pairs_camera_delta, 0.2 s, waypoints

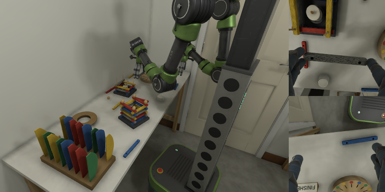R 317 -211 1361, -5 86 50, -45 43 -79, 126, tips 0 -75 145, 12 74 147, -12 74 147. L -30 -167 1203, -5 87 50, 42 -44 80, 117, tips 0 67 146, 12 -68 147, -12 -67 147. Base. Camera 1381, 5 -87 -50

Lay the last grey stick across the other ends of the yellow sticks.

R: position x=+0 y=-1 z=+0 rotation rx=+0.1 ry=-0.5 rz=+0.4 thumb thumb_x=+0 thumb_y=+0 thumb_z=+0 index index_x=+0 index_y=+0 index_z=+0 middle middle_x=+0 middle_y=+0 middle_z=+0 | L: position x=-45 y=+13 z=-42 rotation rx=+0.1 ry=+2.6 rz=+2.0 grip=-15 thumb thumb_x=+0 thumb_y=-3 thumb_z=+1 index index_x=+0 index_y=+1 index_z=+0 middle middle_x=+0 middle_y=+3 middle_z=+1
